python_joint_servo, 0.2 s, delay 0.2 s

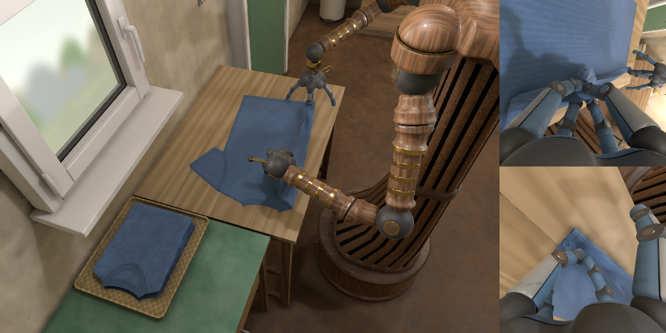R joints 80 60 -125 118 47 -78 -41, 447 -310 835, 0 0 -100, -5 100 0, 0, tips 0 -8 179, 116 0 177, 0 11 179, -116 0 177. L joints -69 -33 59 116 66 -73 154, 483 165 896, 17 -67 -72, 71 -43 56, 0, tips 0 9 180, 11 2 179, -2 -9 183, -12 -2 181. Torso joints 501. Base. Camera 214 1172 2135, 24 -59 -77, -95 -31 -6
right.servo_j([1.395, 1.053, -2.188, 2.053, 0.814, -1.354, -0.712])
right.gripper.move(0.000)
right.move_thumb(0.000, -0.008, 0.179)
right.move_index(0.116, 0.000, 0.177)
right.move_middle(0.000, 0.011, 0.179)
right.move_ring(-0.116, 0.000, 0.177)
left.servo_j([-1.211, -0.582, 1.031, 2.019, 1.151, -1.272, 2.692])
left.gripper.move(0.000)
left.move_thumb(0.000, 0.009, 0.180)
left.move_index(0.011, 0.002, 0.179)
left.move_middle(-0.002, -0.009, 0.183)
left.move_ring(-0.012, -0.002, 0.181)
torso.move(0.501)
base.move(0.000, 0.000, 0.000)

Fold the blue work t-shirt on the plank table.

right.servo_j([1.368, 1.036, -2.175, 2.002, 0.814, -1.337, -0.727])
right.move_thumb(0.000, 0.026, 0.155)
right.move_middle(0.000, -0.033, 0.142)
left.servo_j([-1.321, -0.491, 1.148, 1.876, 1.090, -1.299, 2.753])
left.move_thumb(0.000, -0.025, 0.154)
left.move_index(-0.033, 0.000, 0.141)
left.move_middle(0.000, 0.045, 0.139)
left.move_ring(0.036, 0.000, 0.139)
